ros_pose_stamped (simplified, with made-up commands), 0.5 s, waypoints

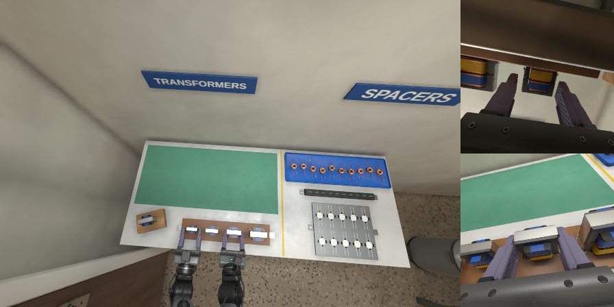R 194 -15 858, 87 -7 -48, -8 -100 0, 58. L 207 160 847, 98 -7 -19, 7 100 0, 58. Base. Head 0 69. Camera 216 0 1734, 36 0 -93, 0 -100 0
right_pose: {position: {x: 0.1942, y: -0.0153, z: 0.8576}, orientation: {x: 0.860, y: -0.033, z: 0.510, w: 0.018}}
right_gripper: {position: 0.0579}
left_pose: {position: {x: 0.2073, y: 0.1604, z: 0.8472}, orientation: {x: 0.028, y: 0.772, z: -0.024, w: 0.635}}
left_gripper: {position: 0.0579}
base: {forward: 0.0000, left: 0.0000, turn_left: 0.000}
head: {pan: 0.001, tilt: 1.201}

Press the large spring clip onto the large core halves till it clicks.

right_pose: {position: {x: 0.1935, y: -0.0153, z: 0.8617}, orientation: {x: 0.865, y: -0.032, z: 0.500, w: 0.019}}
right_gripper: {position: 0.0482}
left_pose: {position: {x: 0.1889, y: 0.1629, z: 0.9303}, orientation: {x: 0.028, y: 0.771, z: -0.023, w: 0.636}}
base: {forward: 0.0002, left: 0.0000, turn_left: 0.000}
